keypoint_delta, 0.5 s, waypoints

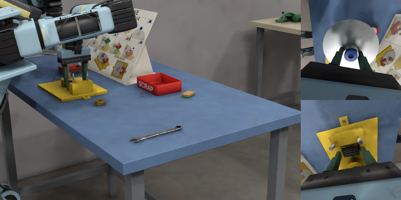R -281 487 1739, 0 100 1, -84 0 -54, 61. L -383 400 1958, 0 100 0, 84 0 54, 44. Base. Camera 533, -1 31 95, 100 2 0

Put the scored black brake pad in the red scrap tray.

R499501499467500480535500522 L500496499491500495508500506 B500500500
